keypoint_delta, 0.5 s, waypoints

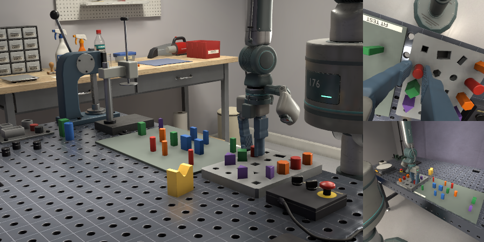R 193 383 1207, 0 100 -1, 62 -1 -78, 27. Base. Camera 425, -1 24 97, 100 4 0

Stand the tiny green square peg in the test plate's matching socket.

R499451503499500499499500499 B500500500
